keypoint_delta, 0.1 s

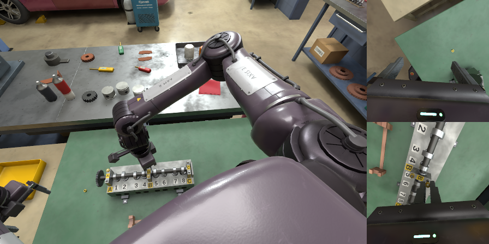R -140 632 255, 0 100 0, -54 0 84, 9. L -496 610 90, 0 100 0, 41 0 91, 110. Base. Head -36 54. Camera 792, 0 81 59, 100 0 0

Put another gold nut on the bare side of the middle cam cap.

R501504500495499507505499491 L500500500 B500500500
